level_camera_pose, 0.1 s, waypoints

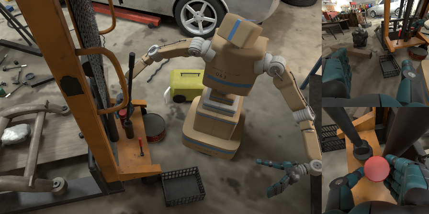R -299 1486 1100, -6 75 -66, -100 -2 6, 55, tips 0 -42 180, 43 39 184, 14 39 184, -14 39 184, -43 39 184. L 597 1289 515, -95 30 -6, -4 7 100, 156, tips 0 97 180, 43 -93 183, 14 -93 183, -14 -93 183, -43 -93 183. Camera 1911, 0 78 62, 100 0 0
R425872525494575434400498506055t500500500i500500500m500500500r500500500l500500500 L649822379405530494496507600156t500500500i500500500m500500500r500500500l500500500

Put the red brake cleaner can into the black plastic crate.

R429867526494575434400497506040t500520496i500491499m500490499r500490499l500491499 L650822379405530494496507600156
